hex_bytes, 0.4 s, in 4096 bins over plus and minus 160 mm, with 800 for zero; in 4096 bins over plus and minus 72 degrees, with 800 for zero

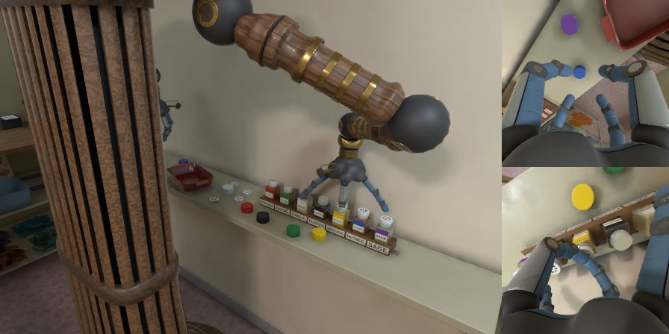R 316 568 1027, 0 100 1, 30 -1 95, 0, tips 0 -6 156, 137 0 164, 0 7 156, -138 0 164. L -444 497 1570, 1 100 0, 77 0 -64, 75, tips 0 47 179, 47 0 179, 0 -47 179, -47 0 179. Base. Camera 1531, 0 39 92, 100 -1 0

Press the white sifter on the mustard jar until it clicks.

7F97FF714800800800DE380062B8E688480079B800A679817868007A180D8078028008008009DF800800800800800800800800800800800800800800800
